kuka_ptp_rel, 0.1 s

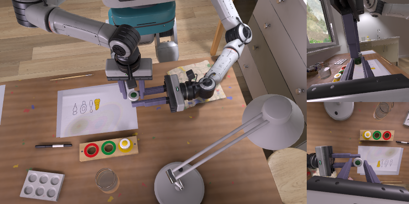R joints 113 22 -100 81 -69 92 66, 501 -101 920, 0 0 -100, -16 -99 0, 45. L joints 50 25 -59 82 -40 45 -84, 500 -101 884, 0 -100 0, -100 0 1, 28. Torso joints 227. Base. Camera 924 -100 1629, -47 7 -88, 17 98 -1

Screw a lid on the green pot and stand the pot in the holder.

R: PTP_REL {A1 -0.86, A2 0.03, A3 1.23, A4 -0.04, A5 -0.87, A6 0.80, A7 -11.49}
L: GRIP(17.2)
